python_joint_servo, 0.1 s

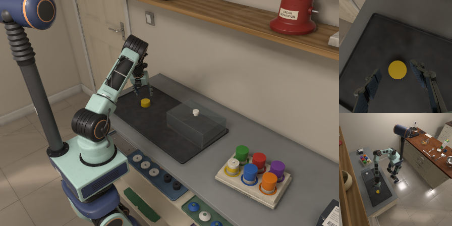R joints -15 57 35 85 -58 29 39, 568 420 899, 31 26 -91, 63 -77 0, 75. Torso joints 412. Base. Camera -310 -869 1865, 52 62 -59, 75 -66 -5
arm.servo_j([-0.266, 0.997, 0.607, 1.483, -1.005, 0.514, 0.675])
arm.gripper.move(0.075)
torso.move(0.412)
base.move(0.000, 0.000, 0.000)

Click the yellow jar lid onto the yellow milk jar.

arm.servo_j([-0.265, 0.997, 0.605, 1.484, -1.007, 0.508, 0.677])
